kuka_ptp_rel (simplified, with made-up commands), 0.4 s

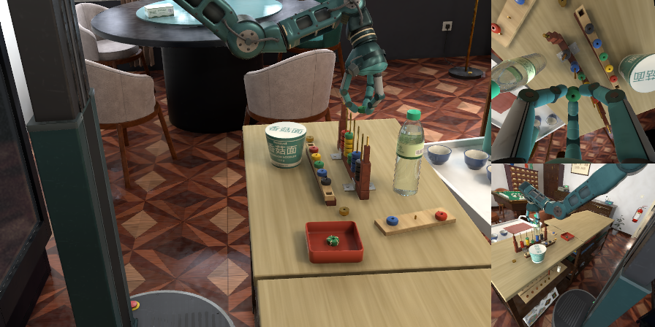R joints -6 39 69 -38 -92 -116, 609 -16 1004, 0 -1 -100, -42 91 -1, 22, tips 0 -19 152, 17 10 152, -16 9 152. Torso joints 793. Base. Camera 222 -1224 1492, 6 89 -46, 100 -9 -4

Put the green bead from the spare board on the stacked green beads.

PTP_REL {A1 -3.80, A2 -1.14, A3 -1.21, A4 -0.58, A5 0.26, A6 3.29}
GRIP(7.0)
